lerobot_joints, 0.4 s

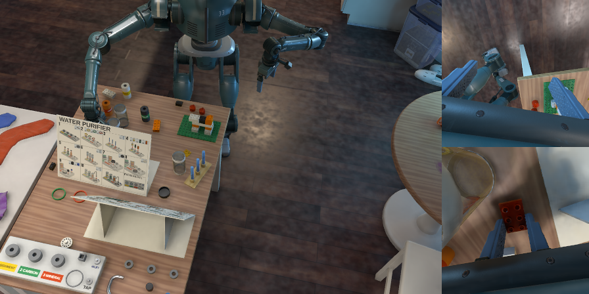R joints 73 57 -94 58 -88 69 -67, 510 -497 27, 1 -1 -100, 93 -37 1, 31. L joints 72 68 -57 127 95 -107 -66, 347 277 242, 0 0 -100, 83 -56 0, 110. Torso joints 376. Base. Camera 1677 15 1567, -58 3 -81, 0 100 4
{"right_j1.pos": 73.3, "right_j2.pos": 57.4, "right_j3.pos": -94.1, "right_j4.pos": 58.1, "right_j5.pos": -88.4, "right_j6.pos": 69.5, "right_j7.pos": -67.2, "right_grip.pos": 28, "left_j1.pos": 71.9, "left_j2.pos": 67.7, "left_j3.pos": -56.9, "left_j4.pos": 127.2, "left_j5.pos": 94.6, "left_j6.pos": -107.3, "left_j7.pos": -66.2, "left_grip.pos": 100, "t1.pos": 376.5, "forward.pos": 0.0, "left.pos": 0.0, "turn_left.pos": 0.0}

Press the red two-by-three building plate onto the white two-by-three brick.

{"right_j1.pos": 83.8, "right_j2.pos": 62.7, "right_j3.pos": -91.3, "right_j4.pos": 66.6, "right_j5.pos": -90.3, "right_j6.pos": 82.1, "right_j7.pos": -64.0, "right_grip.pos": 0, "left_j1.pos": 71.9, "left_j2.pos": 67.7, "left_j3.pos": -56.9, "left_j4.pos": 127.2, "left_j5.pos": 94.5, "left_j6.pos": -107.3, "left_j7.pos": -66.2, "left_grip.pos": 100, "t1.pos": 376.5, "forward.pos": 0.0, "left.pos": 0.2, "turn_left.pos": 0.0}
